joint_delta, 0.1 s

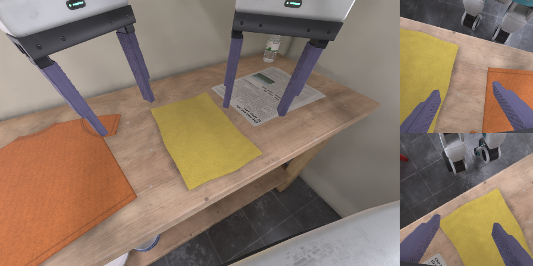R joints 148 47 -121 111 -45 89 -98, 352 -200 397, -6 8 -99, 47 88 5, 92. L joints 145 13 -124 90 -31 77 -92, 404 30 401, -4 -9 -99, -56 82 -5, 92. Torso joints 348. Base. Head -18 48. Camera 145 -25 594, 64 -21 -74, -31 -95 0

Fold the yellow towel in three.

R465533499521465480564493 L498486482537514434588493
